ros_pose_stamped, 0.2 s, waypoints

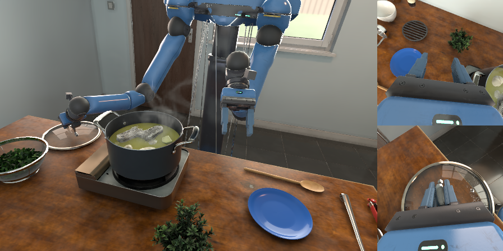R 486 -620 53, -33 -66 -67, -90 44 0, 22. L 662 140 281, 73 15 -67, 20 -98 -1, 60. Camera 1224 124 594, -85 -19 -49, -25 97 6
right_pose: {position: {x: 0.4857, y: -0.6195, z: 0.0533}, orientation: {x: 0.483, y: -0.777, z: 0.214, w: 0.343}}
right_gripper: {position: 0.0223}
left_pose: {position: {x: 0.6622, y: 0.1397, z: 0.2814}, orientation: {x: -0.909, y: -0.089, z: -0.404, w: 0.045}}
left_gripper: {position: 0.0602}

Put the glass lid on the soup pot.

right_pose: {position: {x: 0.4866, y: -0.6186, z: 0.0759}, orientation: {x: 0.503, y: -0.764, z: 0.222, w: 0.337}}
right_gripper: {position: 0.0000}
left_pose: {position: {x: 0.6618, y: 0.1402, z: 0.2816}, orientation: {x: -0.909, y: -0.089, z: -0.404, w: 0.044}}
